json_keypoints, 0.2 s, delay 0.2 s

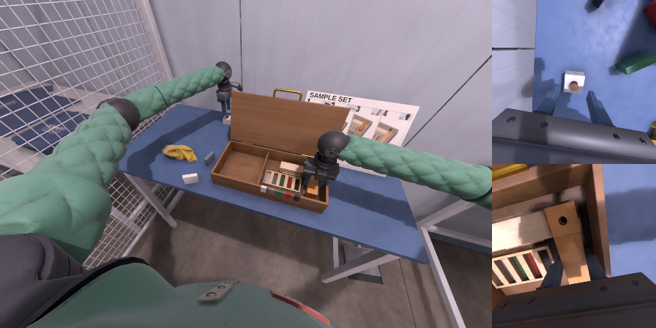R 571 -170 42, 0 0 -100, -12 -99 0, 39. L 980 304 83, 0 0 -100, -99 12 0, 50. Base. Head 12 48. Camera 142 16 589, 65 14 -74, 20 -98 0
{"right": {"points": [571.4, -170.0, 162.1, 574.8, -140.9, 42.0, 567.7, -199.6, 42.2]}, "left": {"points": [979.5, 303.7, 203.0, 944.8, 308.0, 82.9, 1014.5, 299.7, 83.0]}, "base": [0.0, 0.0, 0.000], "head": [0.202, 0.830]}

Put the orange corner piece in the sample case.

{"right": {"points": [571.4, -169.6, 154.5, 572.5, -159.8, 34.5, 570.0, -179.7, 34.5]}, "left": {"points": [979.5, 303.9, 203.1, 944.8, 307.9, 83.1, 1014.5, 299.7, 83.2]}}
